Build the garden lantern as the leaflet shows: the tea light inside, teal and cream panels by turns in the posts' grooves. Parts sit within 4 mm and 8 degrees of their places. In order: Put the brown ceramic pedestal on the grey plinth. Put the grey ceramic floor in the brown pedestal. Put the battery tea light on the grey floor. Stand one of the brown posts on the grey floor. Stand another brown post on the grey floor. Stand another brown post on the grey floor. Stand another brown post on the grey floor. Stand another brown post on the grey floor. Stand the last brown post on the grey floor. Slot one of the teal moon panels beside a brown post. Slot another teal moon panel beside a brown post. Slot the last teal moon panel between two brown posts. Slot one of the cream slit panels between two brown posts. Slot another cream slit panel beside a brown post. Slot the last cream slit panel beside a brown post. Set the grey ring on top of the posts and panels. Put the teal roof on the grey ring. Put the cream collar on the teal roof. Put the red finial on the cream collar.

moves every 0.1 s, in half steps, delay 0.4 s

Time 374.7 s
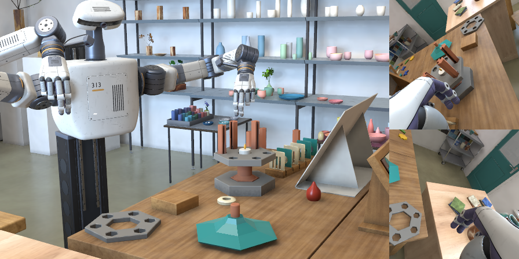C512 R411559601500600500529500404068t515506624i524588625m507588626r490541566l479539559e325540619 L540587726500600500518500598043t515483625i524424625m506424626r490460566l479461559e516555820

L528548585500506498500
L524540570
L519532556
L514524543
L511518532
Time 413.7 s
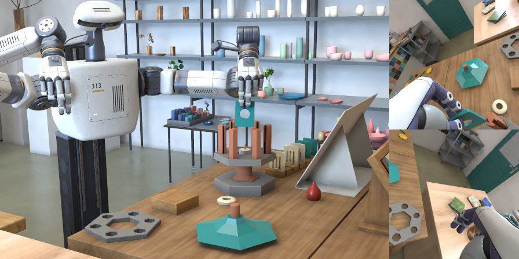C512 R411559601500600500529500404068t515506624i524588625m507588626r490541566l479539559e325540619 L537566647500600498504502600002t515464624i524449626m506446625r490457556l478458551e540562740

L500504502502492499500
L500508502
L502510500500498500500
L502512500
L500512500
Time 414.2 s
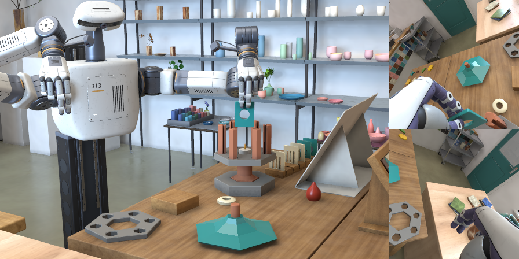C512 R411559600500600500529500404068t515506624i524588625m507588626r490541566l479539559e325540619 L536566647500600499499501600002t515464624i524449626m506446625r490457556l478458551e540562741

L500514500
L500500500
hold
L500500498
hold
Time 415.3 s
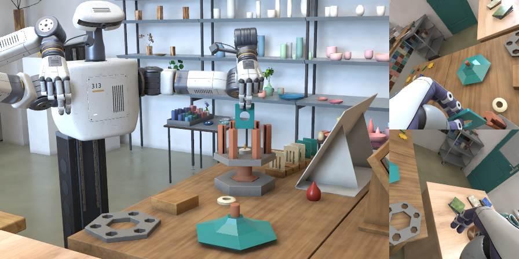C512 R411559601500600500529500404068t515506624i524588625m507588626r490541566l479539559e325540619 L536568647500600499498501600001t515464624i524449626m506446625r490457556l478458551e540563741

hold
hold
L500500500498500500500
L500498500496498499500
L501498502494498500500
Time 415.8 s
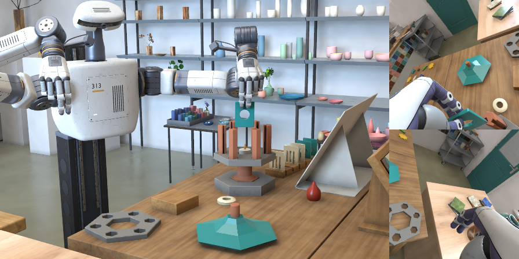C512 R411559600500600500529500404068t515506624i524588625m507588626r490541566l479539559e325540619 L537566647500600499498501600001t515464624i524449626m506446625r490457556l478458551e540562741

L500498502492498500500
L500502502492498500500
L500506500
L500512500
L500514500
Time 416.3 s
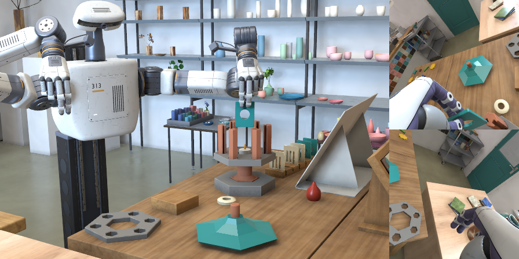C512 R411559600500600500529500404068t515506624i524588625m507588626r490541566l479539559e325540619 L537566647500600497497503600001t515464624i524449626m506446625r490457556l478458551e541563742

L500514500
L500510500
L500506500
Li497509496m500504498
hold
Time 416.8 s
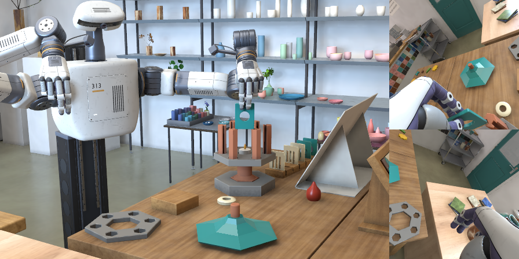C512 R411559600500600500529500404068t515506624i524588625m507588626r490541566l479539559e325540619 L537568647501600493496507600001t515464624i524449626m506446625r490457556l478458551e541565744

hold
L500518502
L500538502
L500554500
L500560500
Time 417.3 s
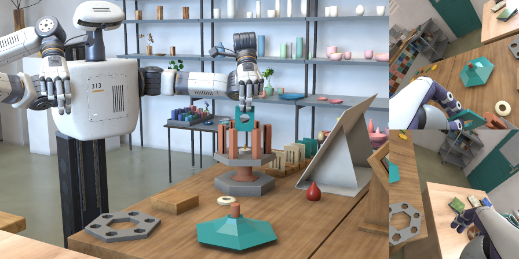C512 R411559600500600500529500404068t515506624i524588625m507588626r490541566l479539559e325540619 L537570647501600493496507600001t515464624i524449625m506446625r490457556l478458551e541565744

L500562500
L500560502
L500548500
L500536500
L500524500
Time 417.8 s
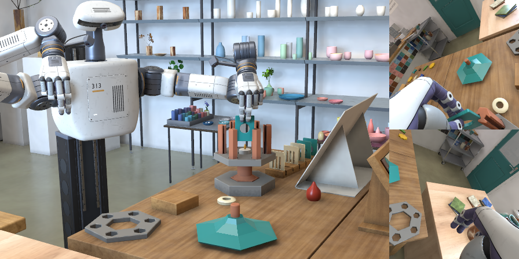C512 R411559600500600500529500404068t515506624i524588625m507588626r490541566l479539559e325540619 L537579647501600493496507600001t515464624i524449625m506446625r490457556l478458551e541570747

L500516500
L500508500
Lt504489497i498508497
L500502500502500500500
hold
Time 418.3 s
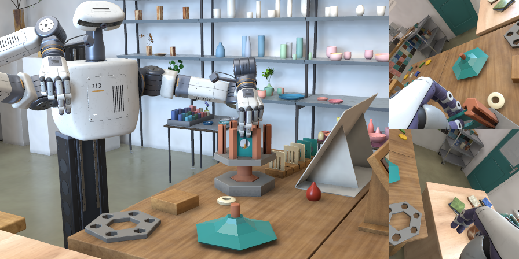C512 R411559600500600500529500404068t515506624i524588625m507588626r490541566l479539559e325540619 L537590647501600493496507600001t515464624i524449625m506446625r490457556l478458551e541575750

L500502500
Lt502494498i498504498m500502499
Lt499500500i499500500m500501500
L500498500t500502500i500498500m500498500
L500494500t500504500i501496500m500496500
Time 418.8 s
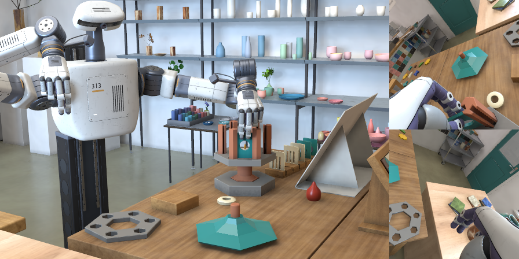C512 R411559601500600500529500404068t515506624i524588625m507588626r490541566l479539559e325540619 L537591647500600494496506600001t516464624i525449626m506446625r490457556l478458551e541576750

L500486500t501510500i501486500m500488500r500501502l500501501
L500474500t500509500i500484500m500489500r500503503l501503503
L500454500t500504500i499489499r500502506l501502505e502476490
L500434500i499497499r500501504e503462486
L510420511500504500500r500500503l500500502e504458493
L523416531500508500500r500500502l500500503e504464501
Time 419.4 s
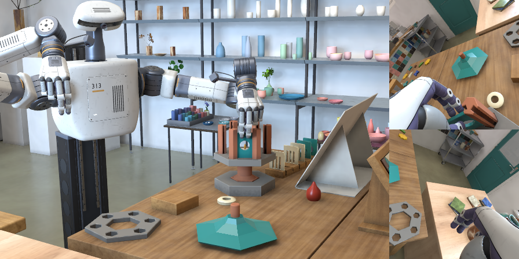C512 R411559600500600500529500404068t515506624i524588625m507588626r490541566l479539559e325540619 L537589647500600494496506600017t516471624i525440626m507438625r490458557l478459551e541575750

L542430556500512500500r500500502e505472528
L557456578502514500500r500500502l500500503e506482551
L568482591502518500500r500500502e504494565
L570496592502520500500r500500502
L570508592502522500500r500500502
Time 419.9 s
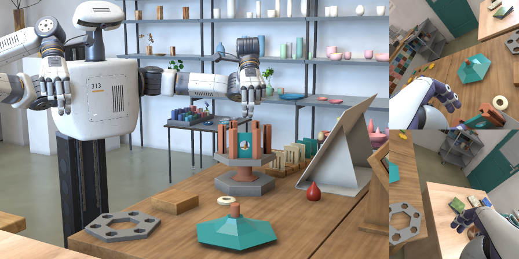C512 R411559600500600501529500404068t515506624i524588625m507588626r490541566l479539559e325540619 L539572651500600494500506600025t515473624i524433625m507433625r490460563l479461557e541567748

L567520589502524499500
L567536587502524499500
L562548581502524499500
L563556580504524501500
L559560579504524501500
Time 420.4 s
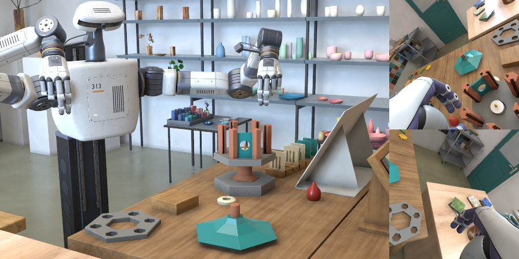C512 R411559600500600500529500404068t515506624i524588625m507588626r490541566l479539559e326540619 L556569673499600495516505599025t515473624i524433625m507433625r490460566l478461559e542566762

L559562579502524499500
L559562579502524499500
L559560579502524499500e496502517
L559560577502524499500
L559560579502522499500
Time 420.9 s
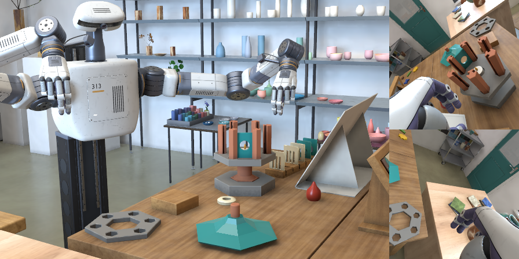C512 R411559600500600500529500404068t515506624i524588625m507588626r490541566l479539559e325540619 L571582693498600497536503593025t515473624i524433625m507433625r490460566l478461559e541569773

L559562579502522499500
L556558574502520499500
L551554566502516499500
L545546559502512499500
L537538550502508499500
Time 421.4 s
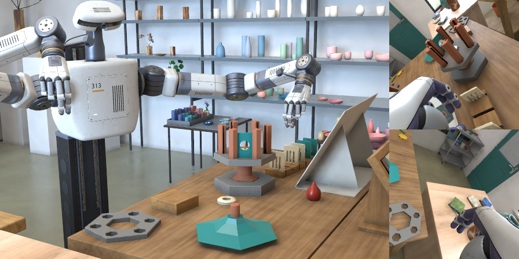C512 R411559600500600500529500404068t515506624i524588625m507588626r490541566l479539559e325540619 L586597713499600499554502584025t515473624i524433625m507433625r490460566l478461559e540571777

L530530538
L522522528500504498500
L514514518
hold
hold
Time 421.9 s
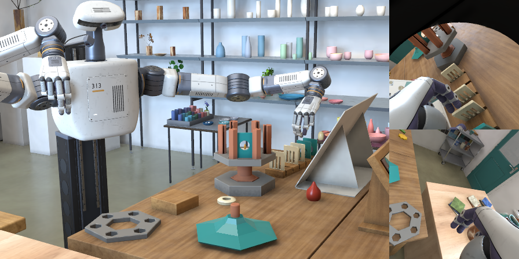C512 R411559600500600500529500404068t515506624i524588625m507588626r490541566l479539559e325540619 L597609729499600500563501578025t515473624i524433625m507433625r490460566l478461559e541571771

hold
L500510500t500496500i500503500m500504500
L500522502
L498530501502500499500t500496500m500505500
L498530501t500497500i500503500m500505500
